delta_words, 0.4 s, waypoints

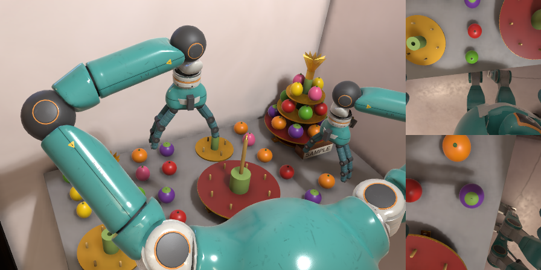R 408 794 923, 1 100 0, 62 0 -79, 126, tips 0 -75 146, 12 74 147, -12 74 147. L -9 600 768, 0 100 0, 96 0 27, 126, tips 0 75 145, 12 -74 147, -12 -74 147. Base. Camera 967, 3 61 79, 100 -6 0

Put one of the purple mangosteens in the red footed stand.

R left 1 down 10 near 1 ccw 1 close 25t500515499i500484499m500484499 L left 31 down 38 away 16 cw 3 close 24t500485500i500517500m500517500 B500500500
